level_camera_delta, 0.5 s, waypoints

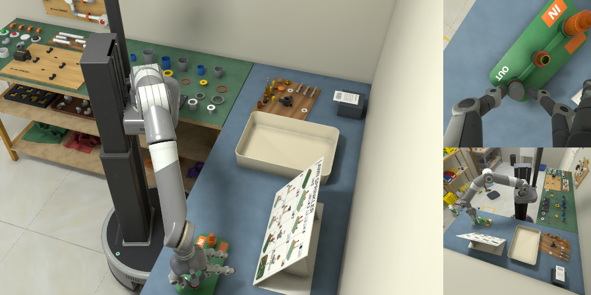R -95 1348 728, 11 99 4, 93 -11 34, 38, tips 0 -32 176, 30 125 157, 0 29 178, -30 125 157. Base. Camera 1413, 0 71 70, 100 0 0

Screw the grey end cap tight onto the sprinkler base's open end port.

R500500499501390500490t500505500i500500500m500495500r500500500 B500500500
